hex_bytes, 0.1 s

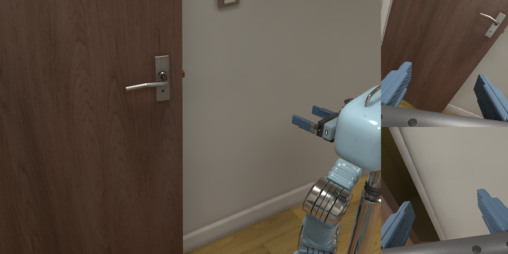R 367 915 1403, -68 7 73, 73 10 68, 94. L -11 915 755, -50 7 86, 82 -29 50, 94. Camera 1783, 0 57 82, 100 -1 0

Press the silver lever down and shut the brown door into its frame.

8A77EF7FF8008008000008A6830802800800800000
